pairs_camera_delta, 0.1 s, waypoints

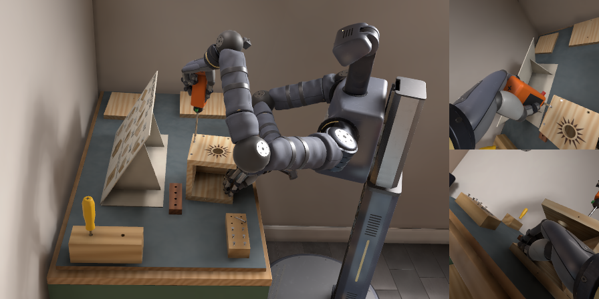R 24 139 1703, -62 78 -6, -44 -42 -79, 0, tips 14 52 121, 22 57 126, 3 55 127, -12 50 122, -28 49 109. L -81 -170 1594, -12 84 53, 76 42 -49, 32, tips 32 -22 124, 21 -73 125, 5 -65 124, -10 -43 56, -22 -42 51. Base. Camera 1093, 8 -83 -55

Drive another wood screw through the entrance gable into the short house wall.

R: position x=-2 y=+9 z=+5 rotation rx=+0.4 ry=+0.6 rz=-0.9 thumb thumb_x=+2 thumb_y=-1 thumb_z=+1 index index_x=-1 index_y=-6 index_z=-2 middle middle_x=+1 middle_y=-8 middle_z=-3 ring ring_x=+0 ring_y=-3 ring_z=-1 little little_x=+0 little_y=+0 little_z=+0 | L: position x=-2 y=+3 z=+1 rotation rx=-0.2 ry=+0.4 rz=-0.5 grip=-16 thumb thumb_x=-4 thumb_y=-32 thumb_z=-10 index index_x=-1 index_y=+20 index_z=-5 middle middle_x=+1 middle_y=+12 middle_z=-5 ring ring_x=+0 ring_y=+0 ring_z=+0 little little_x=+1 little_y=+1 little_z=+1 | base forward=+0 left=+0 turn_left=+0.0
